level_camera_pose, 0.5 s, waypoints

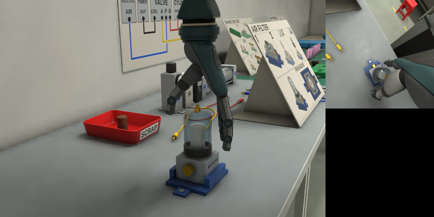R 28 174 573, -58 80 15, 78 60 -19, 96, tips 14 26 125, 25 133 108, 4 143 112. Camera 297, -1 27 96, 100 3 0
R507544393442580515578560481096t500500500i500500500m500500500

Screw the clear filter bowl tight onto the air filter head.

R507543391440580500580560500096t500496500i500503498m500500499
